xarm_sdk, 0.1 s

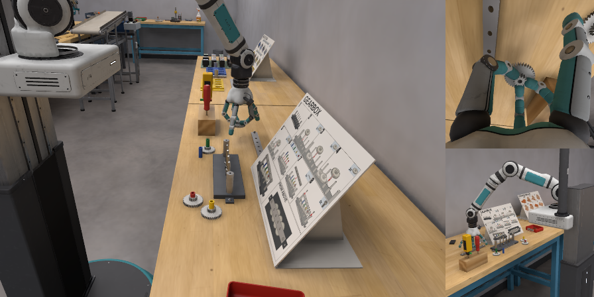R 565 328 928, 0 0 -100, -80 59 0, 16, tips 0 -15 132, 96 -31 142, 10 13 132, -10 13 132, -95 -31 142. Base. Camera 481 -791 1372, 2 90 -44, 100 -1 3
arm.set_servo_cartesian([565.3, 328.1, 927.7, 179.9, 0.0, -126.4])
arm.set_gripper_position(86)
arm.move_thumb(0.0, -15.2, 132.2)
arm.move_index(96.4, -31.2, 141.6)
arm.move_middle(9.7, 13.1, 132.4)
arm.move_ring(-10.1, 13.1, 132.2)
arm.move_little(-94.6, -30.6, 142.2)
base.move(0.0, 0.0, 0.0)

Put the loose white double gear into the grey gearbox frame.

arm.set_servo_cartesian([565.7, 297.3, 934.7, 179.9, -0.1, -145.7])
arm.set_gripper_position(6)
arm.move_thumb(0.0, -11.8, 130.1)
arm.move_index(94.5, -31.0, 142.7)
arm.move_middle(8.0, 11.0, 130.4)
arm.move_ring(-7.9, 10.4, 130.3)
arm.move_little(-93.7, -30.4, 142.6)
